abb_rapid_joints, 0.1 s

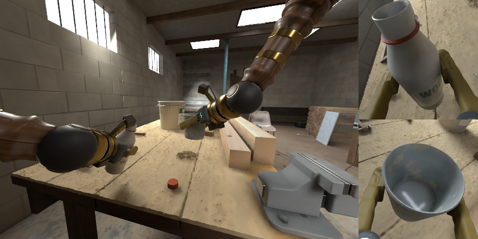R joints 143 34 4 130 -1 51 148, 529 -320 189, 90 -5 -44, -5 -100 0, 86. L joints 92 10 63 94 5 51 -97, 592 -83 128, 83 -44 -35, -56 -72 -41, 54. Torso joints 356. Camera 169 -46 278, 86 -49 -16, -50 -87 1
T_ROB_R: MoveAbsJ [143.0,34.4,3.9,130.0,-0.8,51.4,147.6], vmax, fine, tool0;
T_ROB_R: g_MoveTo 86.0;
T_ROB_L: MoveAbsJ [92.4,10.1,62.5,94.2,4.5,51.2,-96.9], vmax, fine, tool0;
T_ROB_L: g_MoveTo 53.5;
Set_torso [355.6];

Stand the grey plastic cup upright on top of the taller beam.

T_ROB_R: MoveAbsJ [149.7,37.3,-4.0,128.3,1.3,47.7,147.1], vmax, fine, tool0;
T_ROB_R: g_MoveTo 83.4;
T_ROB_L: MoveAbsJ [87.9,13.5,66.7,96.1,1.7,51.1,-89.8], vmax, fine, tool0;
T_ROB_L: g_MoveTo 50.4;
